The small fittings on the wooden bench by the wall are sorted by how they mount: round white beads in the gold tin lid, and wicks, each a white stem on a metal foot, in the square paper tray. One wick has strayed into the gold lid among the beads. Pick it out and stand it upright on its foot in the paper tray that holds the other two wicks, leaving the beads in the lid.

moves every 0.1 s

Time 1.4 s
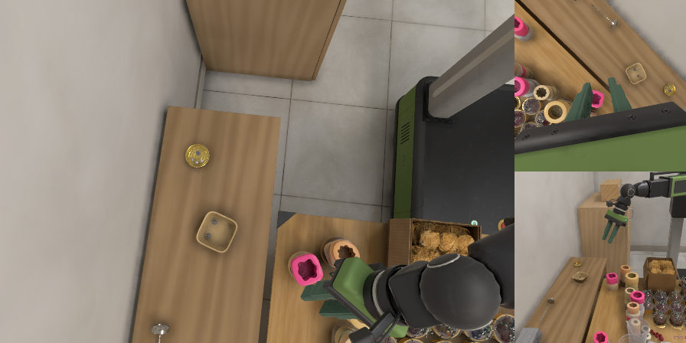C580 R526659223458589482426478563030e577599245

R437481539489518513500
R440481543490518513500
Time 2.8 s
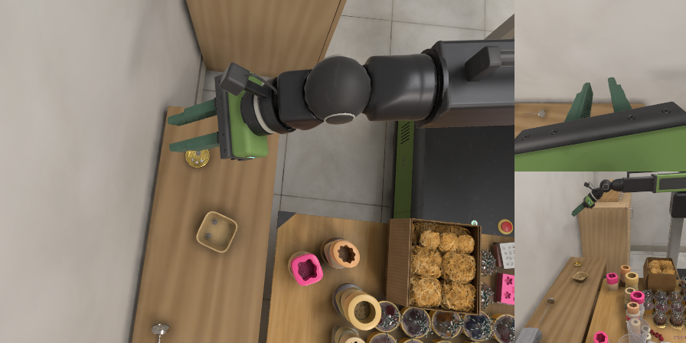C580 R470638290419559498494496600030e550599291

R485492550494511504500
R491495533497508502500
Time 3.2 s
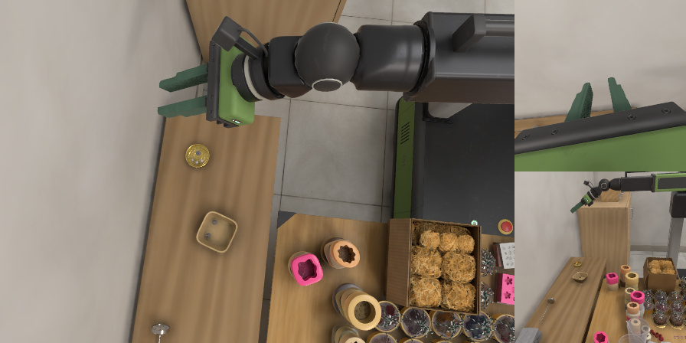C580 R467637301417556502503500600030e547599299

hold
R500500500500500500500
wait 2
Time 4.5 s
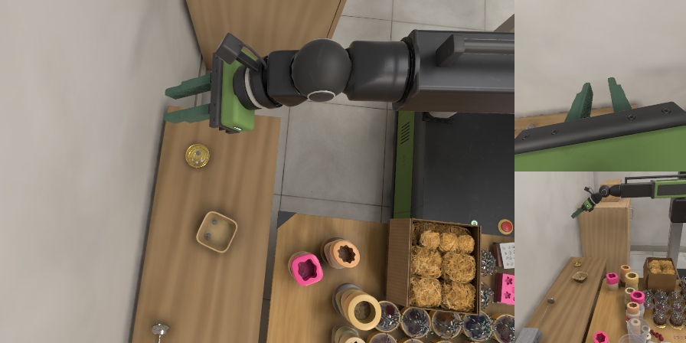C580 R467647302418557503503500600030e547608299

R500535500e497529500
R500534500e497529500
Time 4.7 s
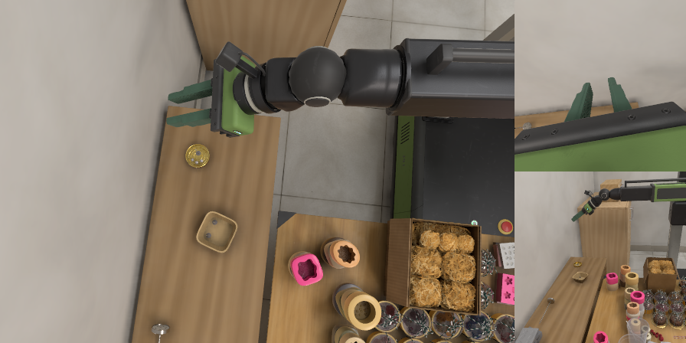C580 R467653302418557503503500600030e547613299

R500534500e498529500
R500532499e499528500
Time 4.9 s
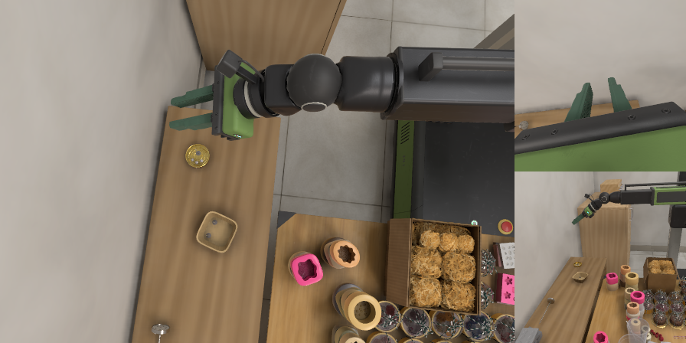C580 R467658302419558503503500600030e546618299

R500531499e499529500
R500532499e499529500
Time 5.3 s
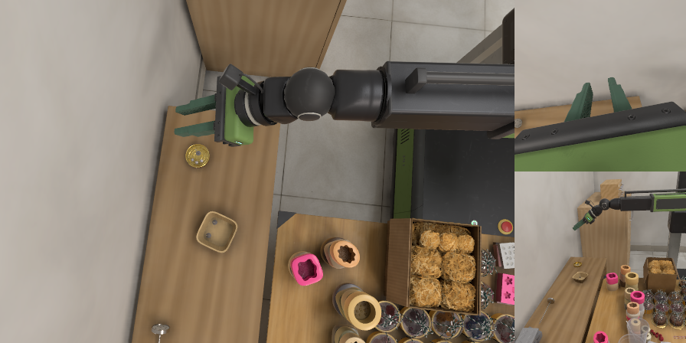C580 R467667302419558503503500600030e546628299

R500532500e499529500
R500530500e500529500
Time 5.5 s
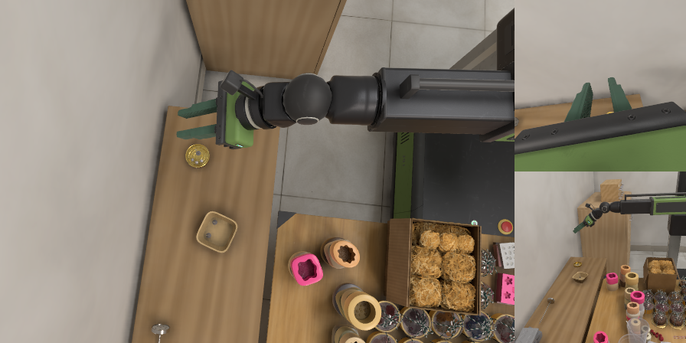C580 R467673302419558503503500600030e546633299

R500531500e500529500
R500531500e500529500
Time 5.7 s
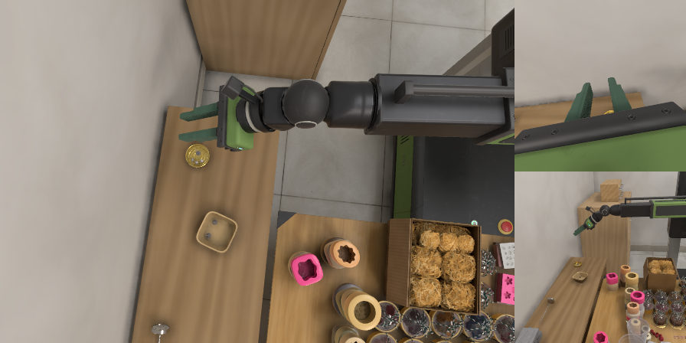C580 R467677302418558503503500600030e546638299

R500531500e499529500
R500531500e499529500
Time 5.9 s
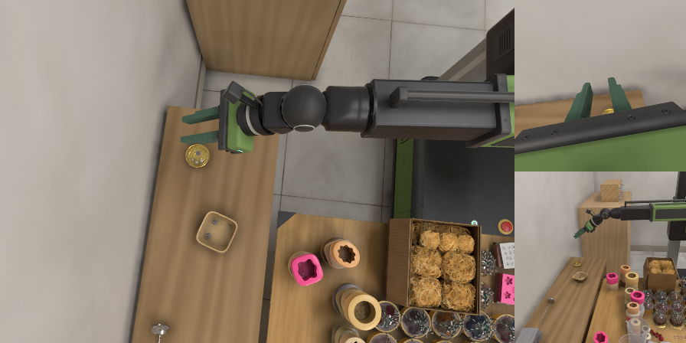C580 R467683302418558503503500600030e546643299

R500531500e499529500
R500531500e499529500
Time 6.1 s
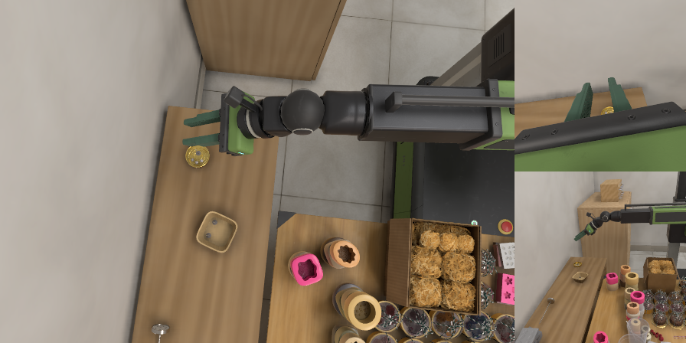C580 R467687302418558503503500600030e546648299

R500532500e499529500
R500532500e499529500
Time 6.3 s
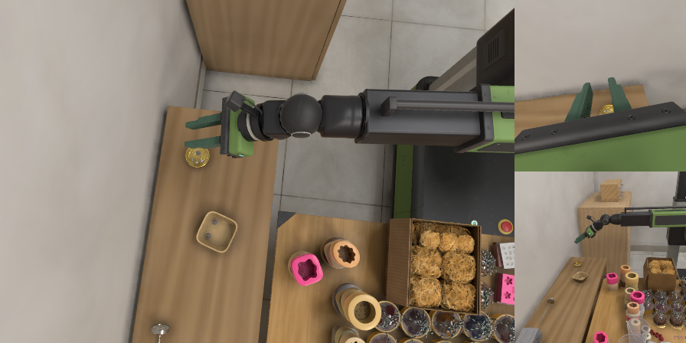C580 R467692302418558503503500600030e546653299

R500532500e499529500
R500532500e499529500
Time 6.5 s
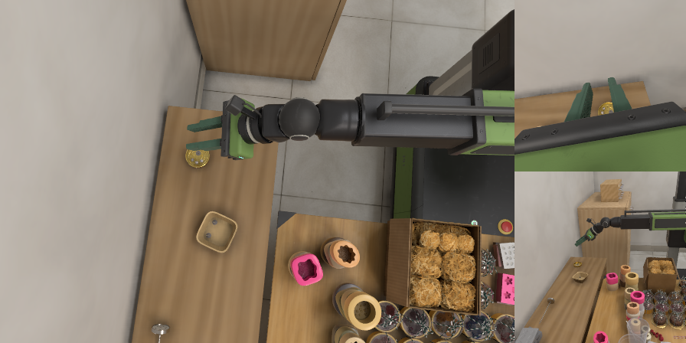C580 R467698302418558503503500600030e546658299

R500531499e500529500
R500531499e500529500
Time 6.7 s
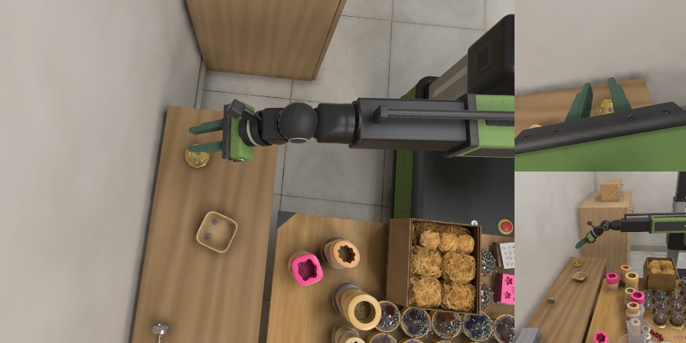C580 R467703302418558503503500600030e546663299

R500530499e500529500
R500531500e500529500
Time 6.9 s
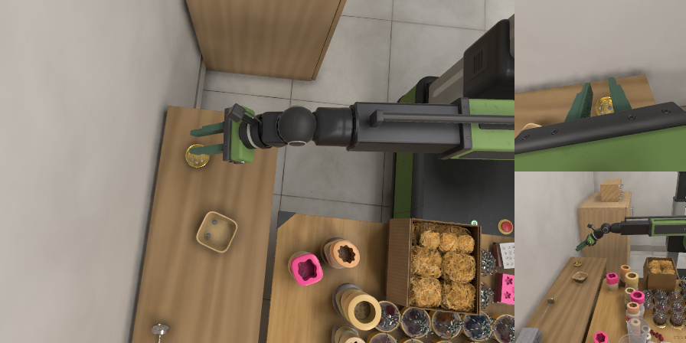C580 R467708301418558503503500600030e546668299

R500531500e500529500
R500529500e501529500
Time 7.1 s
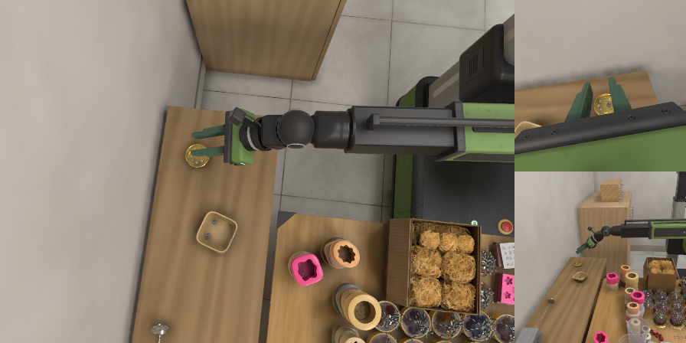C580 R467713302418558503503500600030e546673299

R500525500e502528500
R500519500e502523500
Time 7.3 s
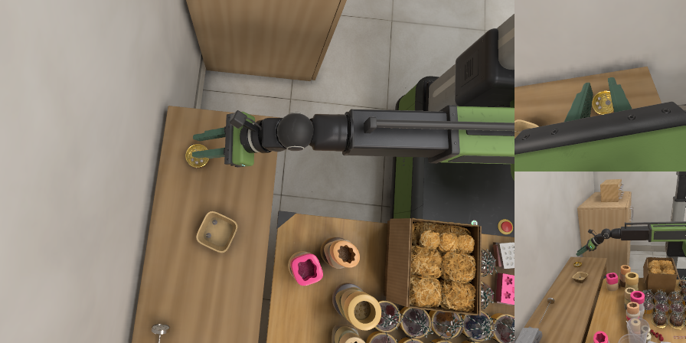C580 R467716302418557503503500600030e547678299

R500514500e501516500
R500508500
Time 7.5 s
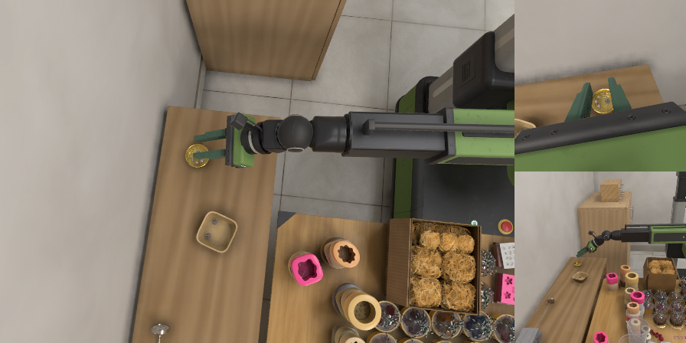C580 R467719302417556503503500600030e547681299

hold
hold
hold
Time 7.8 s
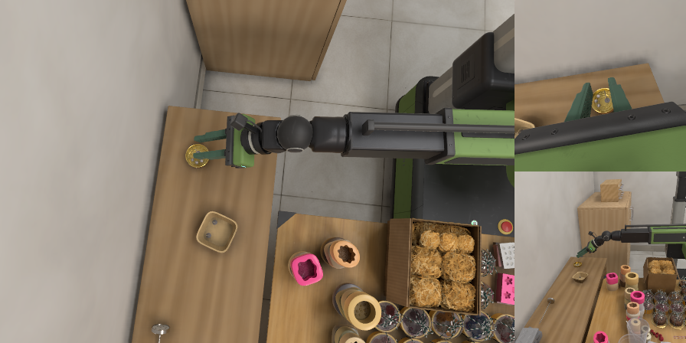C580 R467720302418557503503500600030e547682299

R497506501500500497500
R494512502500500494500
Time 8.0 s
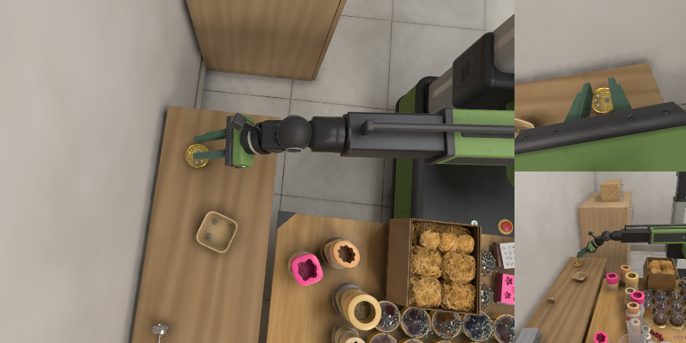C580 R466721302419558503503500600030e546682299

R491517503499500491500
R491520502499500490500
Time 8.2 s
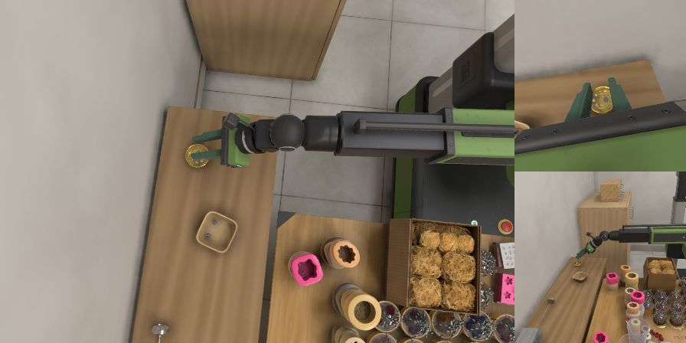C580 R465723302421561502503500600030e543682300

R493519501500500490500
R495516501500500491500
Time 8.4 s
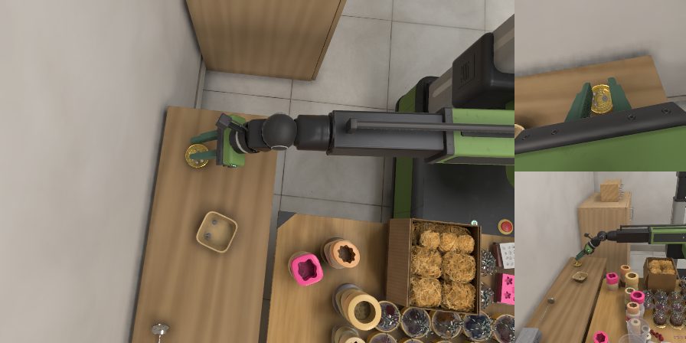C580 R463727302425566502503500600030e539682300

R497512500500500493500
R498508500500500495500
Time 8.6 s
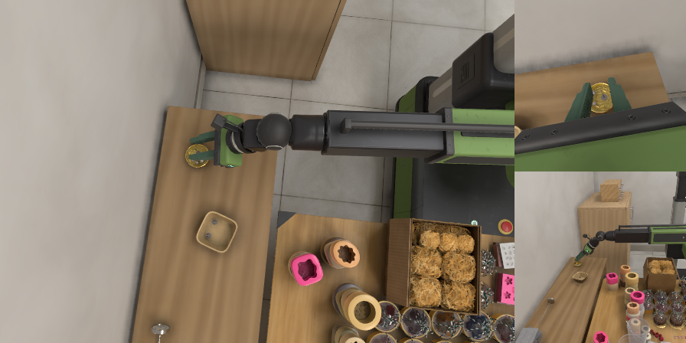C580 R463729302428569502503500600030e537683300

R499504500500500497500
R499502500500500498500
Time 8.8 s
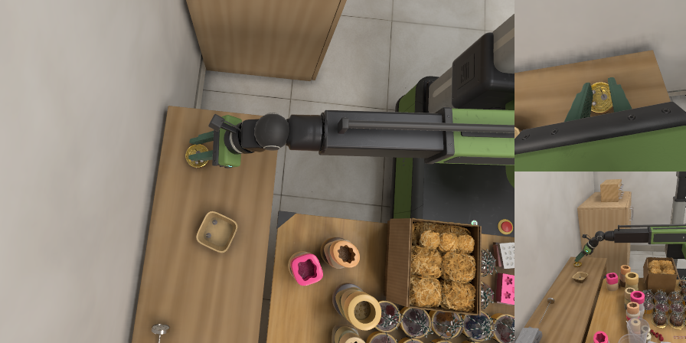C580 R463730302429570502503500600030e535682300

hold
hold
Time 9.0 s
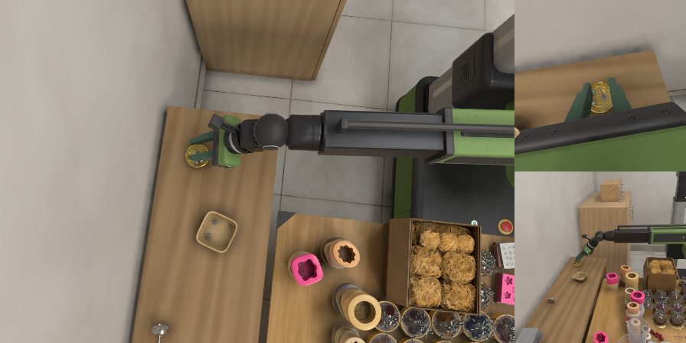C580 R463730302429571502503500600030e535682300

hold
R500499500500500500470
hold
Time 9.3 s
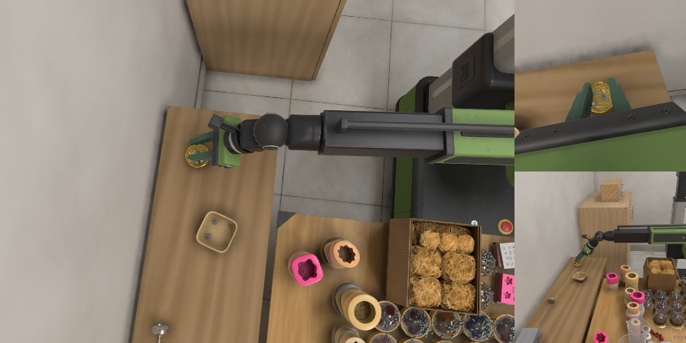C580 R463730302429571502503500600029e535682300

hold
hold
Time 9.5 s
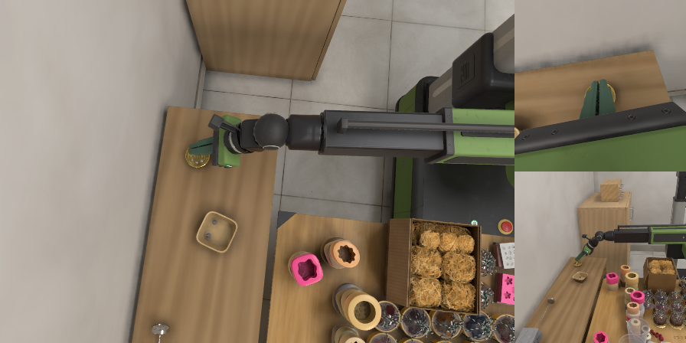C580 R463730303429571502503500600002e535682300

R500499500
R500495500500500502500
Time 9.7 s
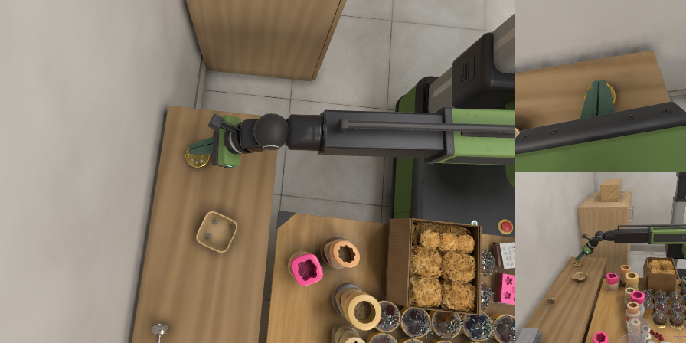C580 R463730303429571502503500600000e535682300

R500490500500500506500
R500480499500500511500
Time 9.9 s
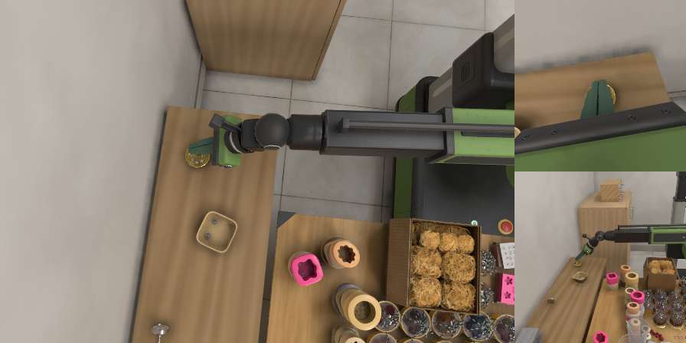C580 R463728303428569502503500600000e536682300

R501472495500499516500
R505469481500496517500
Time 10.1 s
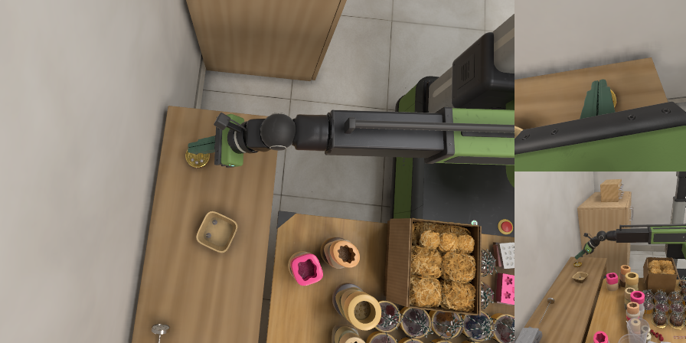C580 R463724302422563502503500600000e540682300

R509471465500492515500
R513478452500489511500
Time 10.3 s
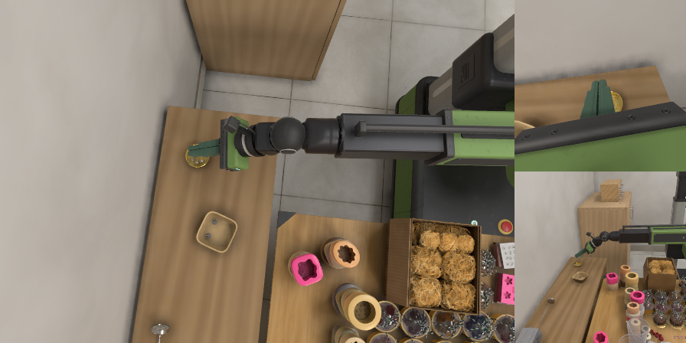C580 R464720297417555499499500600000e545682298

R515486445500487507500
R516492443500486503500
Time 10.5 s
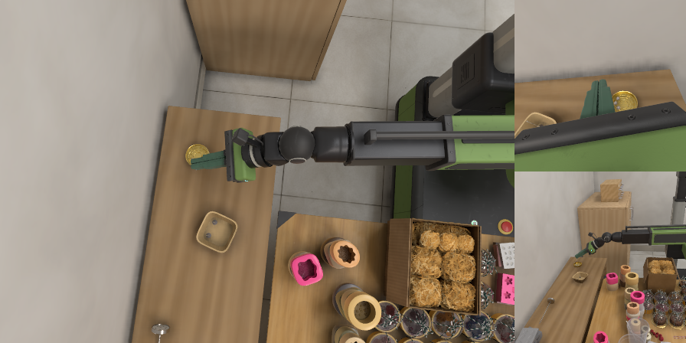C580 R466717288414551493492500600000e549682293

R517496441500486501500
R517498441500486500500
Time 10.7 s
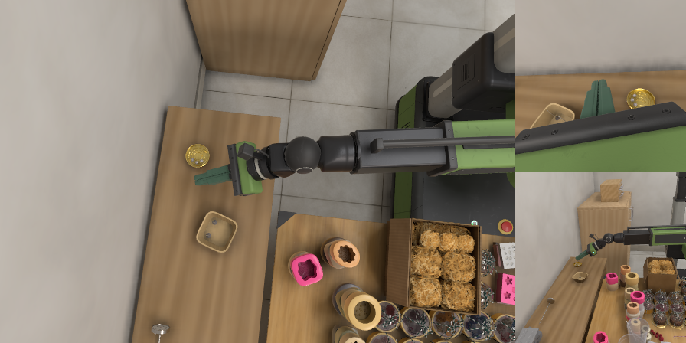C580 R469716279415550486484500599000e551682289

R517500441499485500500
R517500441499485500500
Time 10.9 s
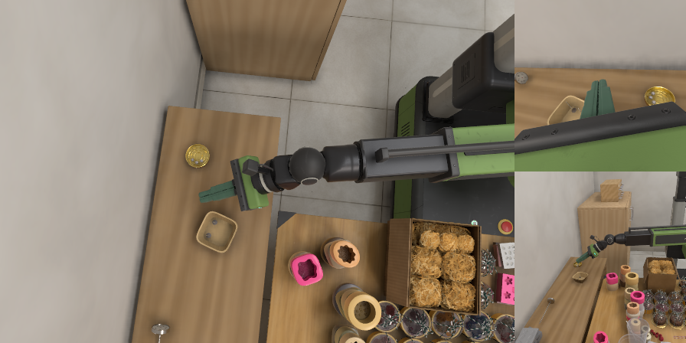C580 R471716271416550481478499598000e553682284

R517500443499486500500
R515500452500488500500
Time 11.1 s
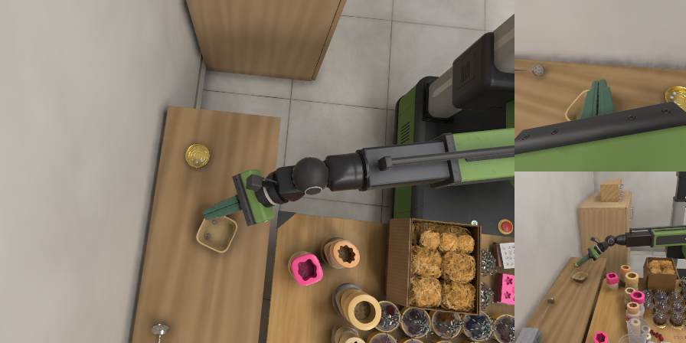C580 R474716261418550474470500595000e554682280

R511500463500491500500
R506500478500494500500
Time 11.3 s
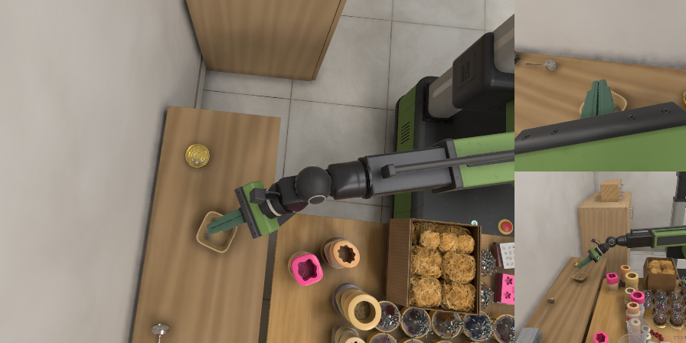C580 R476716253420550469464500593000e555682277

R503500489
hold
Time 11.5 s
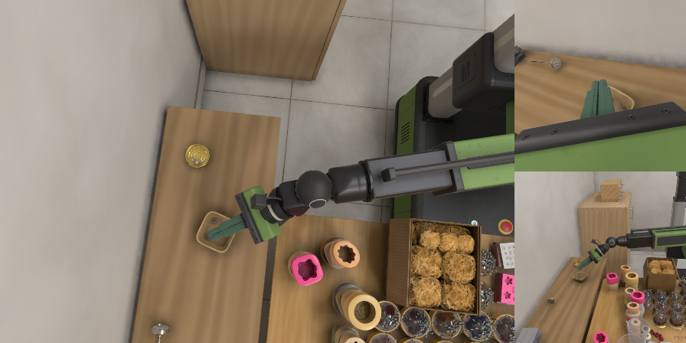C580 R477716249421550466461500592000e555682276

hold
hold
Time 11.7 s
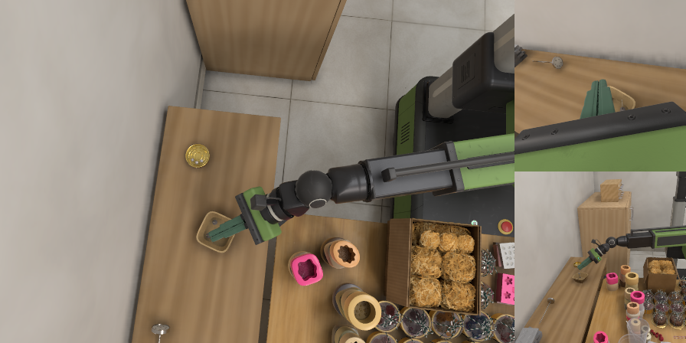C580 R477716249421550466460500592000e555682276

R500509500501500496500
R501518500503500492500
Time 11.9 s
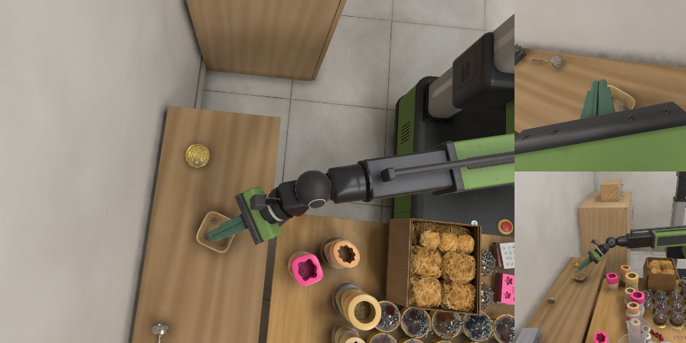C580 R478717249422553466460500592000e555682276

R501525500505500489500
R502527501506500488500
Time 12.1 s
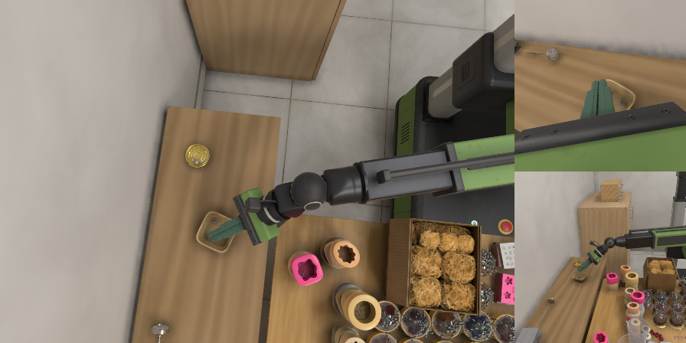C580 R478721249426558467460500592000e553682275

R501524501505500488500
R501520501505500489500
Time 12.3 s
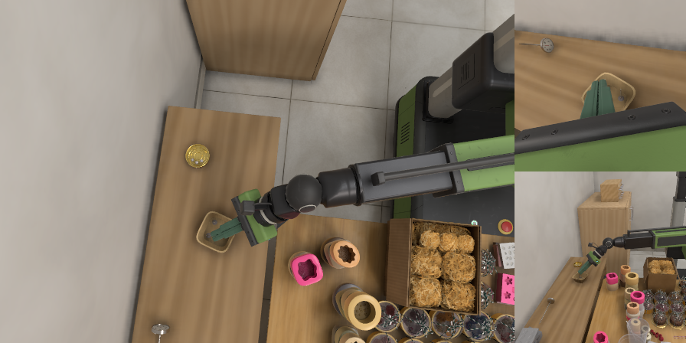C580 R478725249430564469460500592000e550682274

R501515500504500492500
R501511500503500494500
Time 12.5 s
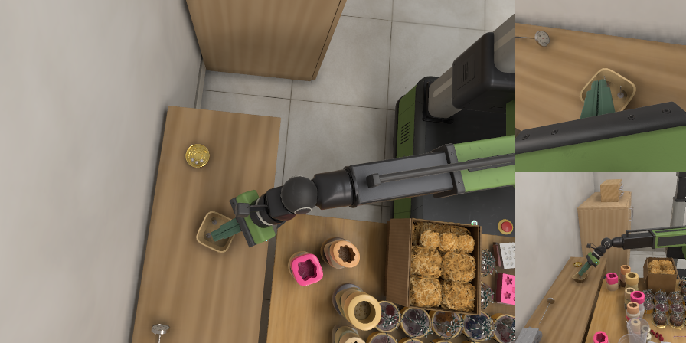C580 R478728249433568471460500592000e548682273

R500508500502500496500
R500505500
